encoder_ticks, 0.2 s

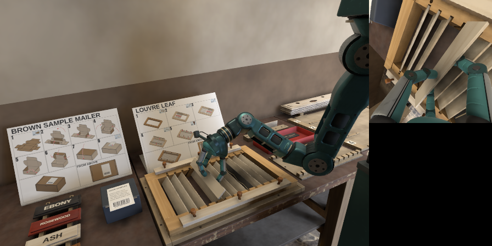R joints -53 5 115 49 -69 135, 233 417 875, -9 49 -87, 18 -85 -49, 53, tips 0 8 143, 41 24 152, -41 24 153. Torso joints 641. Base. Camera -435 578 1369, 91 -15 -38, -19 -98 -8
1449,2106,3361,2608,1260,3588,53,0,8,143,41,24,152,-41,24,153,641,0,0,2048

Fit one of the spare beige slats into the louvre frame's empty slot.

1443,2109,3348,2599,1262,3589,50,0,21,131,35,20,151,-34,20,152,641,0,0,2048
